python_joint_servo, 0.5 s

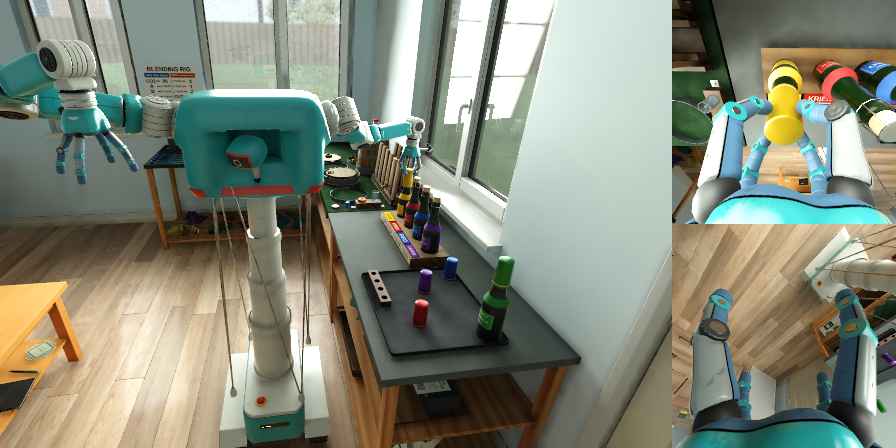R joints 82 81 -52 116 -68 105 148, 366 -317 548, 0 0 -100, 0 100 0, 126, tips 0 -73 123, 72 0 123, 0 72 123, -72 0 123. L joints -60 26 90 62 -124 97 -62, -369 663 272, -1 -1 -100, 70 71 -1, 39, tips 0 27 123, 26 0 123, 0 -25 123, -26 0 123. Torso joints 584. Base. Camera 1194 75 793, -89 14 -44, 15 99 2
right.servo_j([1.437, 1.417, -0.899, 2.030, -1.184, 1.838, 2.588])
right.gripper.move(0.126)
right.move_thumb(0.000, -0.073, 0.123)
right.move_index(0.072, 0.000, 0.123)
right.move_middle(0.000, 0.072, 0.123)
right.move_ring(-0.072, 0.000, 0.123)
left.servo_j([-1.042, 0.449, 1.574, 1.078, -2.172, 1.695, -1.076])
left.gripper.move(0.039)
left.move_thumb(0.000, 0.027, 0.123)
left.move_index(0.026, 0.000, 0.123)
left.move_middle(0.000, -0.025, 0.123)
left.move_ring(-0.026, 0.000, 0.123)
torso.move(0.584)
base.move(0.000, 0.000, 0.000)

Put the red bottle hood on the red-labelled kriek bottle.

left.servo_j([-1.095, 0.457, 1.595, 1.134, -2.125, 1.760, -1.041])
left.gripper.move(0.057)
left.move_thumb(0.000, 0.035, 0.123)
left.move_index(0.036, 0.000, 0.123)
left.move_middle(0.000, -0.036, 0.123)
left.move_ring(-0.036, 0.000, 0.123)
